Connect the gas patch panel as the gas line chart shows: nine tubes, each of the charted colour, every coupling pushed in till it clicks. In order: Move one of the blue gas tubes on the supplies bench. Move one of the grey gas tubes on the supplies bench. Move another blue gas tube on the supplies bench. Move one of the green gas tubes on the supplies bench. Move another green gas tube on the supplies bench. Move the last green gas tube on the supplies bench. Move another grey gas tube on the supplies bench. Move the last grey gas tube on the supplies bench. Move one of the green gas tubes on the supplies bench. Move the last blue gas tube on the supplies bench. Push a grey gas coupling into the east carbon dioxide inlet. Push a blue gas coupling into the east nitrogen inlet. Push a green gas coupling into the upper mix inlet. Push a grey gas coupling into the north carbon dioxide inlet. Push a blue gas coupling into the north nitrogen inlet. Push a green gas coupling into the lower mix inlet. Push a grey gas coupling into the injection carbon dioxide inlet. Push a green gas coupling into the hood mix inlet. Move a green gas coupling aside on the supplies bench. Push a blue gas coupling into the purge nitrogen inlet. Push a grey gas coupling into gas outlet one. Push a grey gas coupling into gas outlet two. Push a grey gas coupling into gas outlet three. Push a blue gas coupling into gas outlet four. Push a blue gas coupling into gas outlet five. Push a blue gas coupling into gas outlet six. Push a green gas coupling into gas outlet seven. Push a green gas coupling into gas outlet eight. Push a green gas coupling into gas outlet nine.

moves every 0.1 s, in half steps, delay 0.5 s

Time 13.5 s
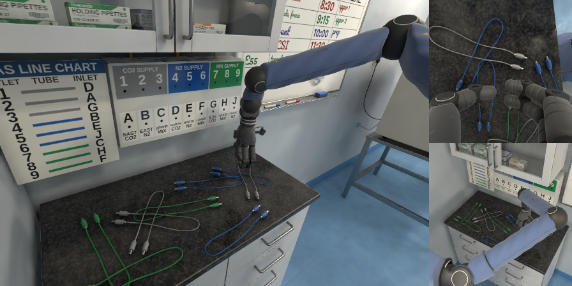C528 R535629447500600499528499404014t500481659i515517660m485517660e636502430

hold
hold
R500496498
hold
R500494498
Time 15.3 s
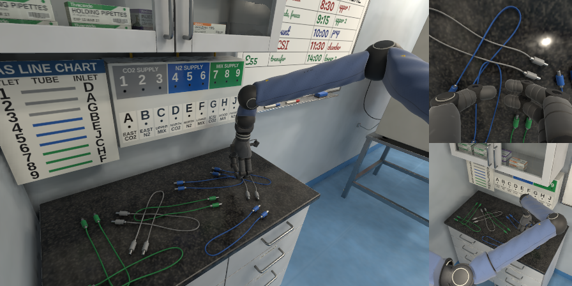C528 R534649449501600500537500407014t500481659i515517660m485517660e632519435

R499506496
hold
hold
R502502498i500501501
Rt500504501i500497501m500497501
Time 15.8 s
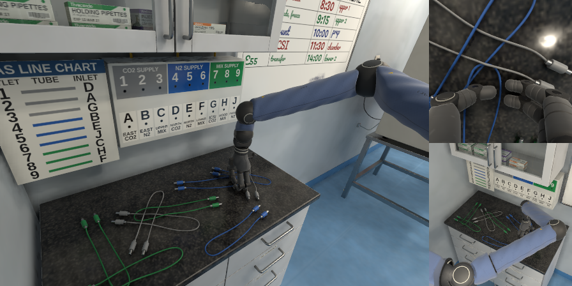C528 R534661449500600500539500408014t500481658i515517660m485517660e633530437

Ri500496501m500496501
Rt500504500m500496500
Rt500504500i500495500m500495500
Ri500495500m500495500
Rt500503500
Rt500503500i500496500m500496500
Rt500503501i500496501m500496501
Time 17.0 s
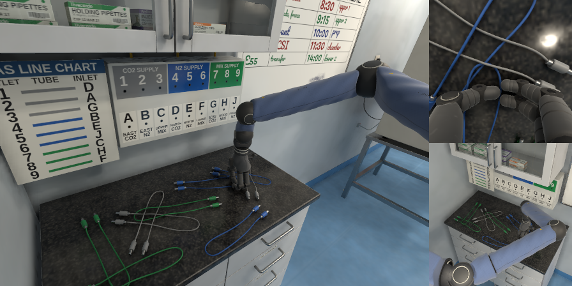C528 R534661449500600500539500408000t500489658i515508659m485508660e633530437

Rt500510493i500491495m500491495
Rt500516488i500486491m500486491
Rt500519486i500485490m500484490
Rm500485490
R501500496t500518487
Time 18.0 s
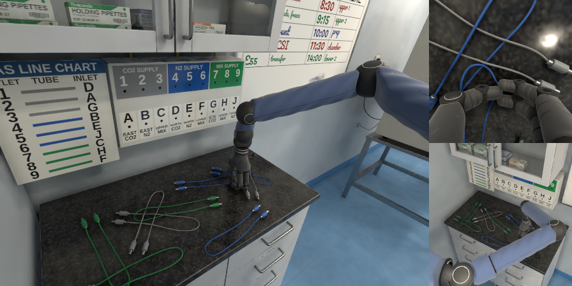C528 R534661449500600500539500408000t500492659i515505660m485504660e633530437

R482396502490514531500e589494496
R475378505486520542500i500485491e617502492
R469368506486524552500e632518487
R468370504487526556500e635532482
R474376503490524551500t500518486m500485490e618532480
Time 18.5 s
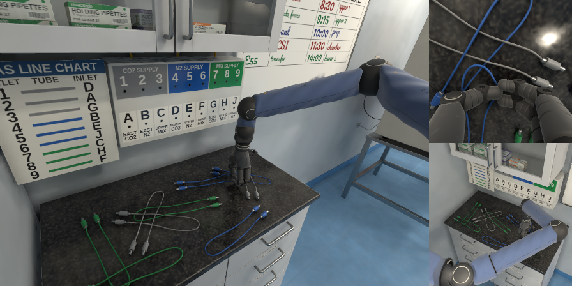C528 R533653449496600499537501407000t500493659i515505660m485504660e640528437

R480386500492522542500e598528480
R485404499495516534500e574526483
R491424498497512525500e552518485
R495436497498510519500
R495438497500510518500
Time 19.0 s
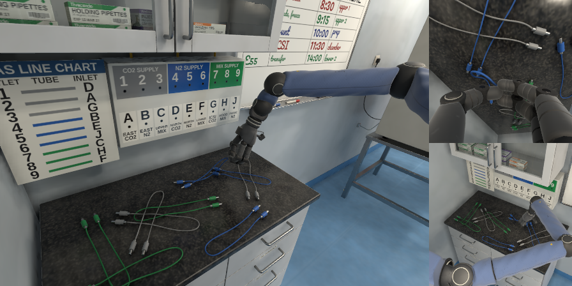C528 R525622451456590493518501402000t500492659i515504660m485504660e671531434

R497438496499510516500
R499442496501510516500
R497440496501510516500
R497442496501510514500
R497442495501510514500
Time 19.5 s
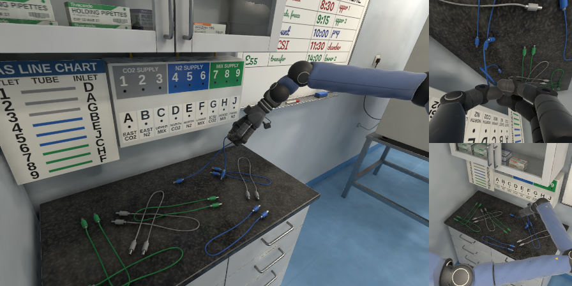C528 R521600451436577497504500400000t500493659i515504660m485504660e685534430

R499442496500508512500
R501442496500508512500e525502491
R499442496502508512500e521500492
R499444496502508512500e519500492
R499444496502508512500
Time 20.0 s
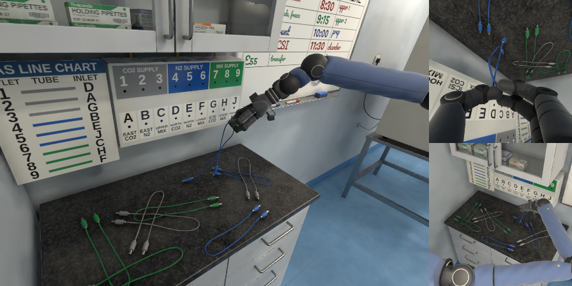C528 R521585451426567504495500400000t500493659i515504660m485504660e692536428

R499440494503510514500
R501438494503510514500
R501438496502510512500
R501442496502508510500
R499462496502506508500
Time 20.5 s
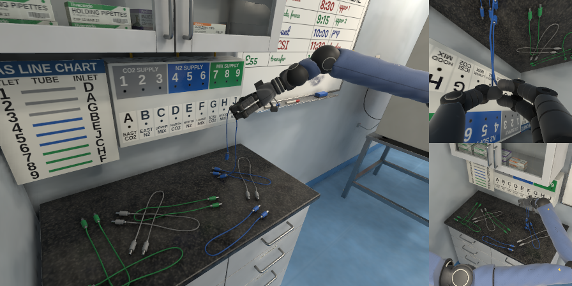C528 R520571451420559510487500401000t500493659i515504660m485504660e696536427

hold
R501496496
hold
hold
hold
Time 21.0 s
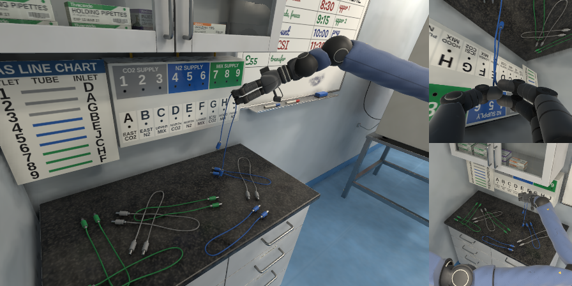C528 R520556451416551518479500402000t500493659i515504660m485504660e698536426

hold
R499496494
hold
hold
hold
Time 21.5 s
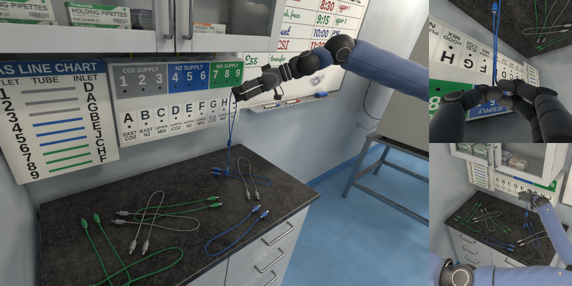C528 R520556451415550519479500402000t500492659i515504660m485504660e698536425

hold
hold
hold
hold
hold
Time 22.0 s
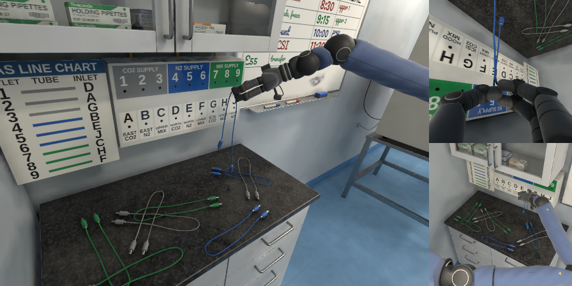C528 R520556451415550519479500402000t500493659i515504660m485504660e698536426

hold
hold
hold
hold
hold
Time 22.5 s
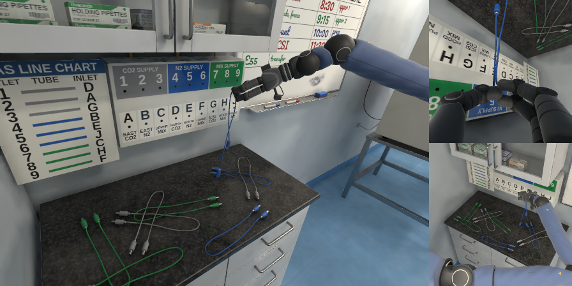C528 R520556451415550519479500402000t500493659i515504660m485504660e698536426

hold
hold
hold
hold
hold
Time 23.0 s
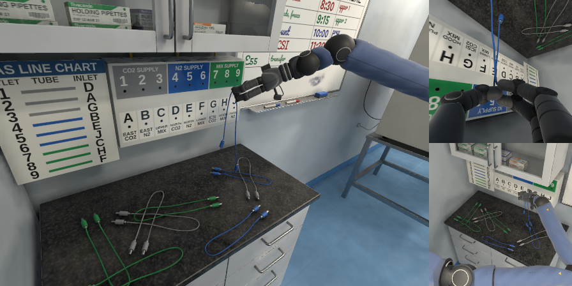C528 R520556451415550519479500402000t500492659i515504660m485504660e698536426

hold
hold
hold
hold
hold
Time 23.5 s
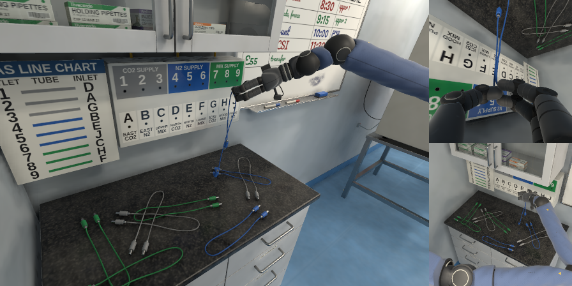C528 R520556451415550519479500402000t500492659i515504660m485504660e698536426

hold
hold
hold
hold
hold
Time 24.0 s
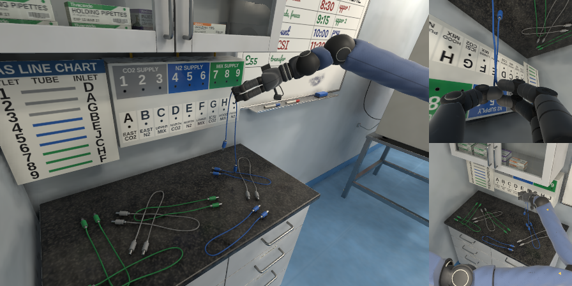C528 R520556451415550519479500402000t500492659i515504660m485504660e698536426

hold
hold
hold
hold
hold
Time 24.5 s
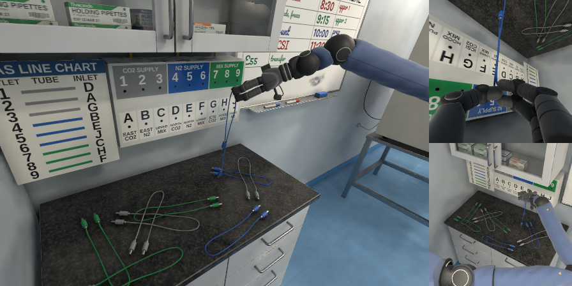C528 R520556451415550519479500402000t500492659i515504660m485504660e698536426

hold
hold
hold
hold
hold
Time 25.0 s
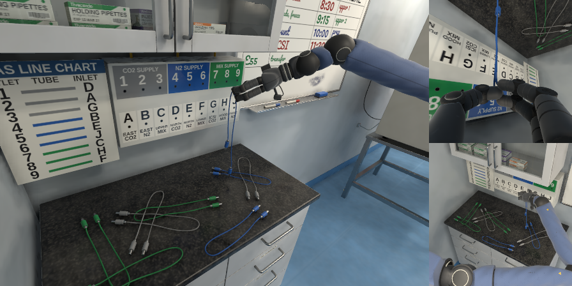C528 R520556451415550519479500402000t500492659i515504660m485504660e698536426

hold
hold
hold
hold
hold
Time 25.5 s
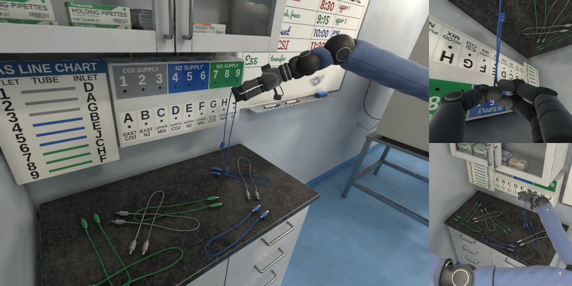C528 R520556451415550519479500402000t500492659i515504660m485504660e698536426

hold
hold
hold
hold
hold
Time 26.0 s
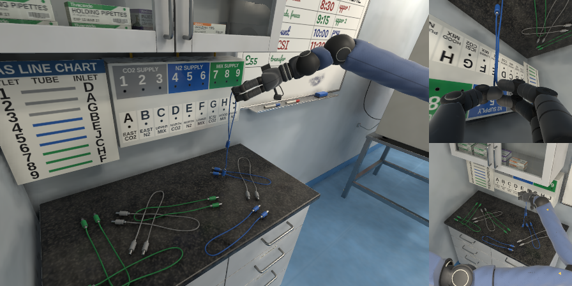C528 R520556451415550519479500402000t500492659i515504660m485504660e698536426

hold
hold
hold
hold
hold
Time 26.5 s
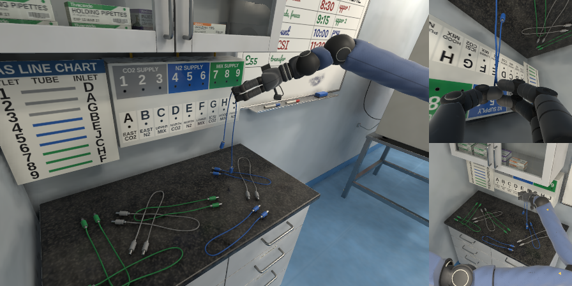C528 R520556451415550519479500402000t500492659i515504660m485504660e698536426

hold
hold
hold
R502496491
R503496485
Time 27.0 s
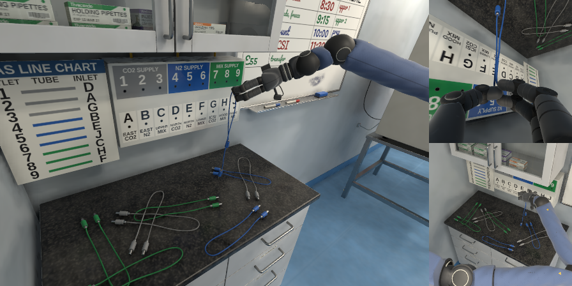C528 R520556451415550519479500402000t500492659i515504660m485504660e698536426

R505496474
R505496464
R507496454
R509496443
R513498432
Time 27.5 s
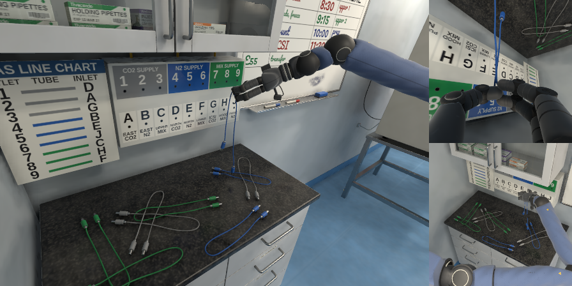C528 R520556450415550519479500402000t500492659i515504660m485504660e699537425

R513496422
R513496416500498498500
R514498411
R514498409e513494493
R514498411
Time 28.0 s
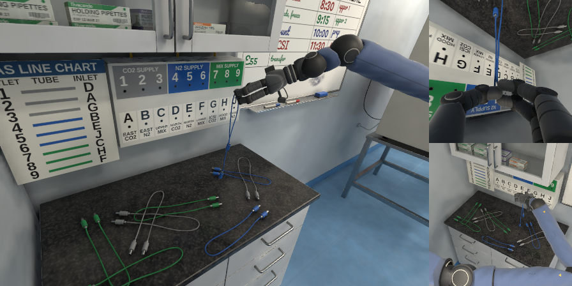C528 R522555440415550519478500402000t500492659i515504660m485504660e701538424

R513500414
R512508418
R509512427
R509518437
R508524449
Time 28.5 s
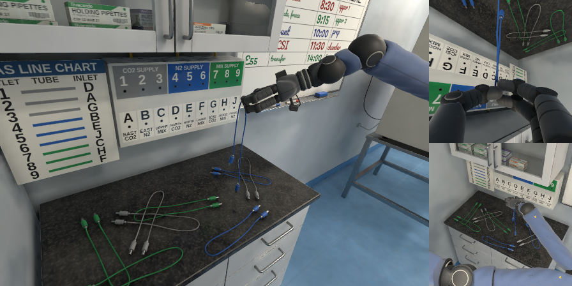C528 R526556418415550519479500402000t500492659i515504660m485504660e702536424

R506524460
R505522473
R503518483
R500514492e515504493
R499512494e516494490
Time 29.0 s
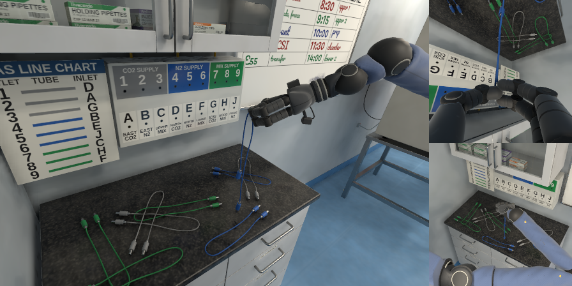C528 R530559400415550519479500402000t500493659i515504660m485504660e700535424

R497520495500500498500e513494493
R492540500498498492500e500506502
R482558512498496488500e489512508
R469570529497494486500e478506511
R458576543497490484500m500485491e472504514
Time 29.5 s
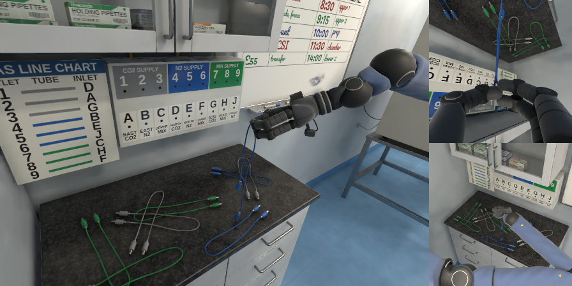C528 R531565396416550518479500402000t500492659i515504660m485504660e701533424

R445578558497486484500e459498517
R439578570499482484500e451496520
R434576577501480484500t500519486e439492523
R436576576501480484500e427488523
R440578578504480479500e413482524
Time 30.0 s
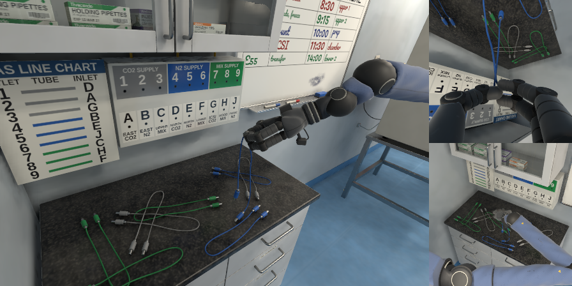C528 R525579400420558514482500402000t500492659i515504660m485503660e694532427

R444580577507480474500i500485490e397472523
R452588575512480467500
R460592572517480464500m500484490
R467594570522480459500
R471596569526484460500e347470503
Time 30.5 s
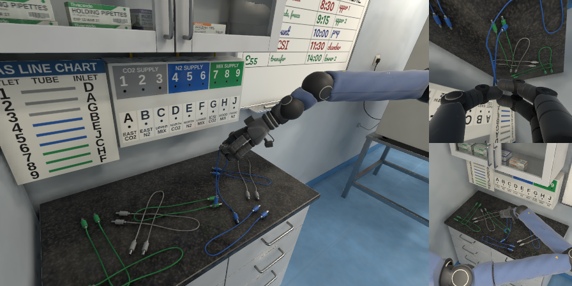C528 R509601418428570501499501400000t500493659i515504660m485503660e675528432

R468594572529488463500e344474495
R462588575528494470500
R455580579528500476500
R454576575525502483500
R461564561522504487500t500519485e407554495
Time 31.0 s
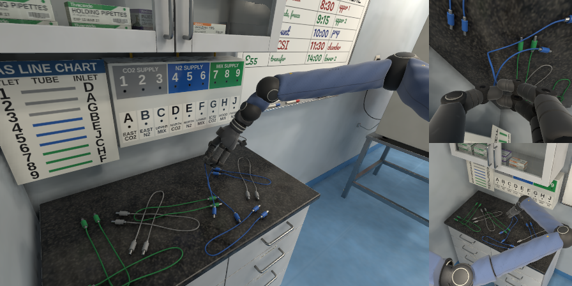C528 R497629440456590501522512403000t500493660i515503660m485503660e640520435

R472552543520506490500t500518486i500486490m500486490e434570499
R483540526516506490500t500508492i500495495m500495495e451568500
R491528514513504491500t500495497i500508498m500508498e465554499
Rt500489499i500514500m500514500
R500500498t500487500i500515501m500515501
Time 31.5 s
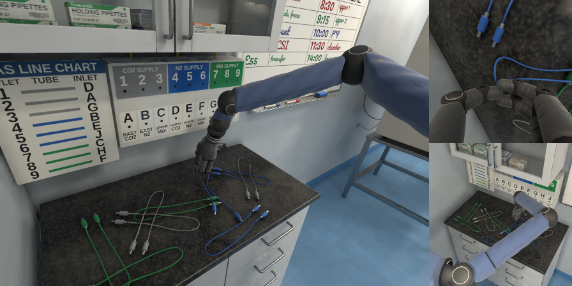C528 R488650459473595518529526408000t500493660i515503660m485503660e609524432

Rt500487503i500515503m500515503
Rt500496501i500506501m500506501
Ri500500501m500500501
Rt500502500i500498500
R500498500m500498500
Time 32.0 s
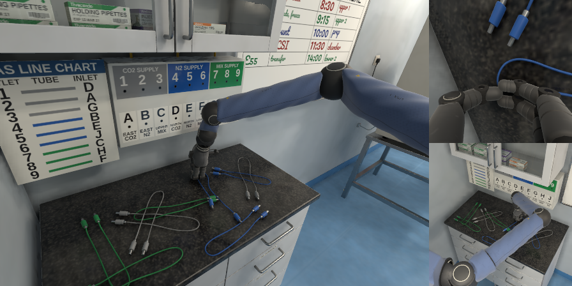C528 R484658464480594528528532410002t500487657i515511658m485511658e602533432

hold
Ri500499500
hold
Ri500499500
Ri500499500
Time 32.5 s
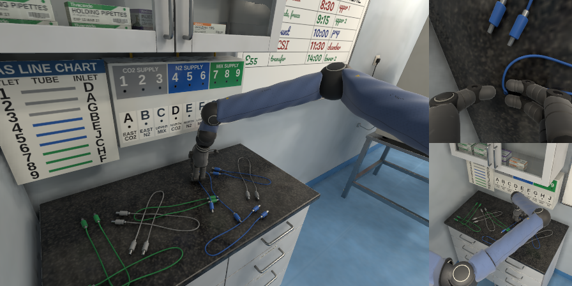C528 R484658464480594528528533410016t500480658i515518660m485519660e601533432

hold
hold
hold
hold
R506478491
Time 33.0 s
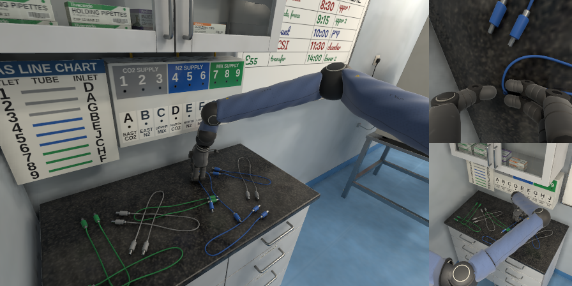C528 R484658464480594528528533410015t500481659i515518660m485518660e601533432

R512458481
R521434465
R533424452500502500500i500501500
R554414446498510500500e554456503
R577418447494518499500e564458503
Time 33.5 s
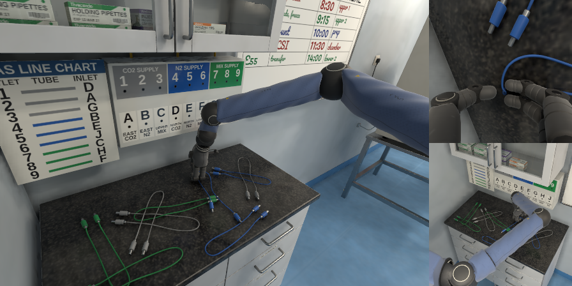C528 R484658464480594528528533410014t500481659i515517660m485518660e602533432

R604434468489536498500e577474507
R624458495485552499500e584496509
R630478518482566502500e586508509
R632488534478576504500e591518508
R623494552479582506500e589524506
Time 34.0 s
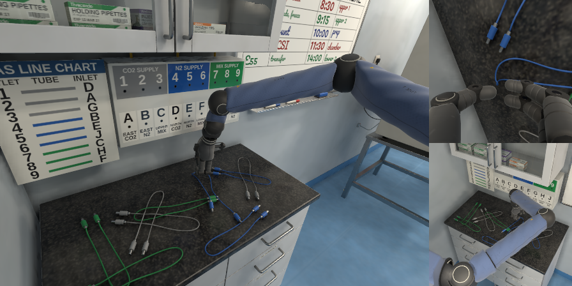C528 R496638454481594528521532408014t500481659i515518660m485518660e616522434

R617498572479586508500e582528503
R602502589482586512500e574530501
R591502604485584515500
R576502613489580517500
R567502615493574516500
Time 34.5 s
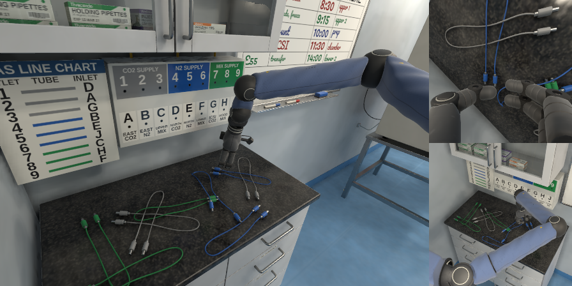C528 R525632458491597522472519406015t500481659i515518660m485518660e641523436

R553500608497566515500e522520499
R542500595500554512500e512514500
R531496573502540510500e506512501
R520496549502526508500e502512502
R509496525503512504500
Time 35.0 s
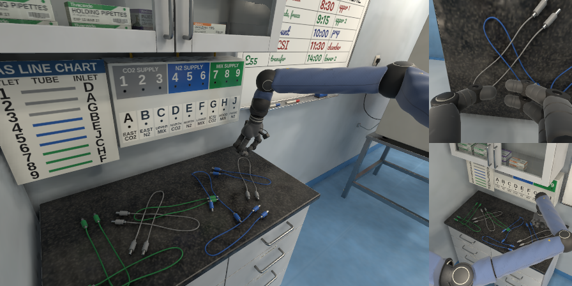C528 R549633484491599514414500450015t500481659i515518660m485518660e658531436

hold
hold
R501496496502500500500
R501498496
R498514492495502497500
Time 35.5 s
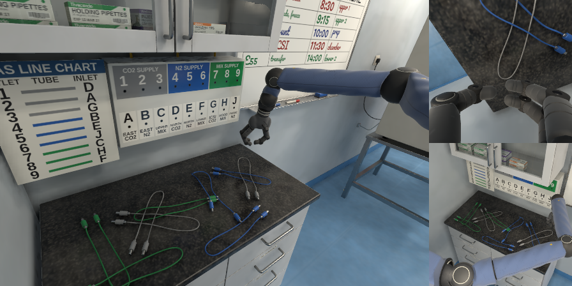C528 R557634505488598516401490486015t500481659i515518660m485518660e660533436

R495536487488502492500
R493560485483502487500
R495576485481502488500
R497580486483504489500e428530509
R500574488488504492500e440532506
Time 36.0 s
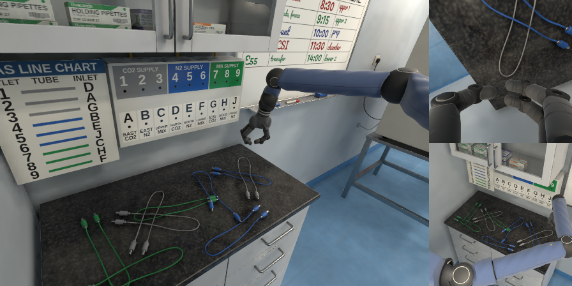C528 R557634505488598517401490487015t500481659i515518660m485518660e659534436

R500556492493502495500e452526504
R501540494
R499524496
R499514496
hold
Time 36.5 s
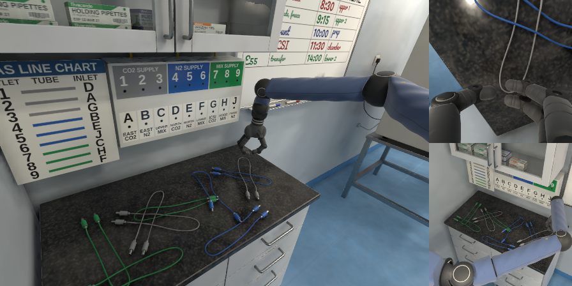C528 R556653502498600502400499491015t500481659i515518660m485518660e643539438

hold
hold
Rt500504500i500496500m500496500
Rm500495500
Ri500496500
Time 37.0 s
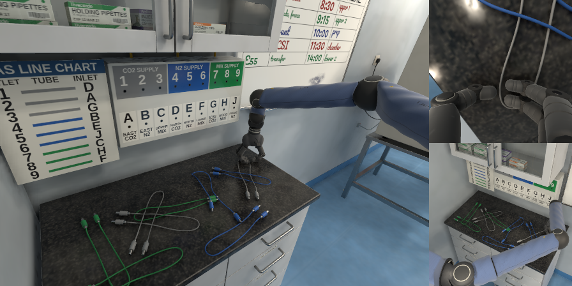C528 R556661502500600500400500491014t500481658i515518660m485518660e641542439

Rt500503501i500496501m500496501
Rt500503501i500496501m500496501
Rt500503501i500496501m500495501
Rt500504500i500495500m500495500
Rt500504500i500495500m500495500
Rt500504500i500495500m500495500
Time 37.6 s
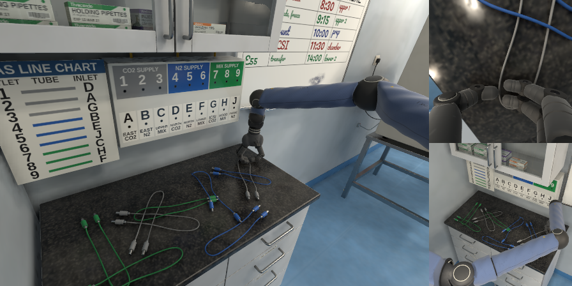C528 R556661501500600500400500491006t500485658i515514659m485513660e640542439

Rt500504500i500495500m500495500
Rt500504500i500495500
Rt500500499i500499499m500499499
Rt500507495i500494496m500493496
Rt500514490i500488492m500488492
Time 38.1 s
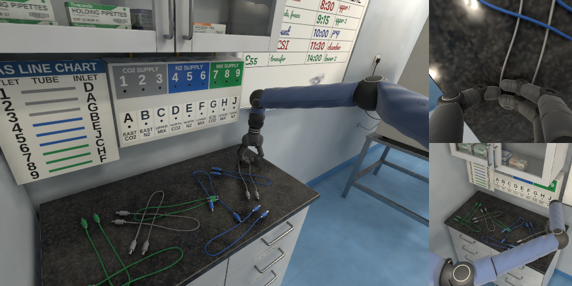C528 R556661501499600500400500491000t500490658i515508660m485507660e641542439

Rt500519487i500484490m500484490
R504498497i500485491
R504494497
R501482496
R500466490502498500500
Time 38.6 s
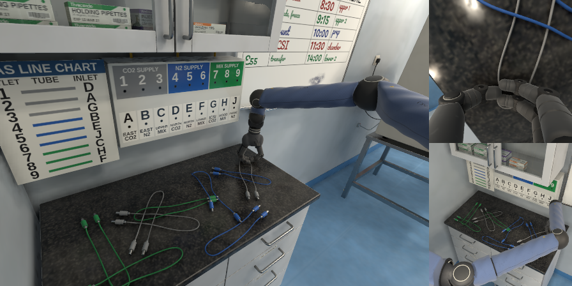C528 R556661502500600500400500491000t500491658i515506660m485505660e640542439

R498444478506494499500
R495428464510490500500
R491412445517484503500
R487402425523478503500e569466490
R484400411527472505500e573468487
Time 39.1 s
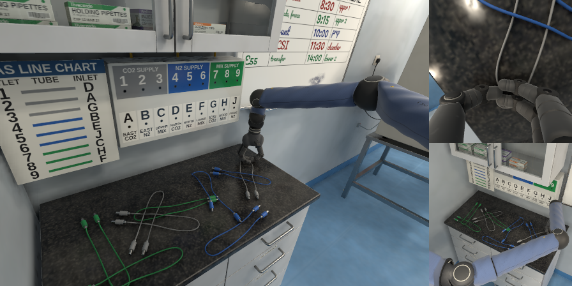C528 R556660501500600500400500491000t500492659i515505660m485505660e642541438

R483402408528470507500e571474486
R484402411528470508500e568480484
R485398417527468511500
R489392429525468511500
R494388440523468512500
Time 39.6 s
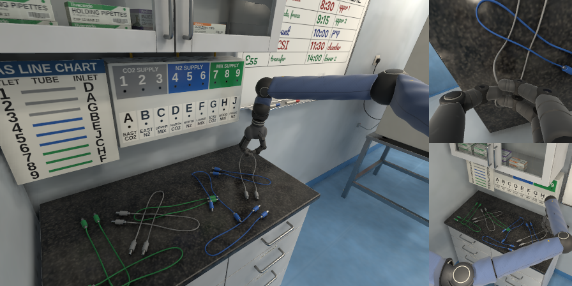C528 R554639489496599515403500477000t500492659i515505660m485505660e659532436

R493398456518472510500
R496414468514476509500e550498484
R498430480510480508500
R499436484507484507500i500485490
R499444486507486507500
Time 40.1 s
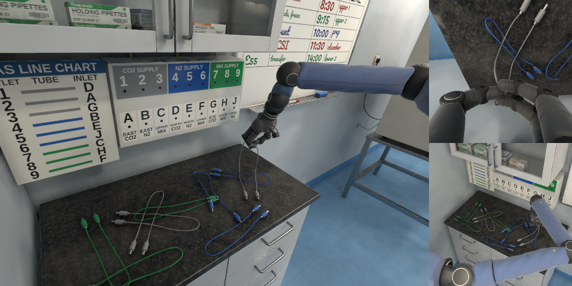C528 R550612469479591537413500451000t500492659i515505660m485505660e677529432

R497442486507486507500
R500442488507486507500
R500442490507486507500
R500444490506486507500
R500444492506486507500
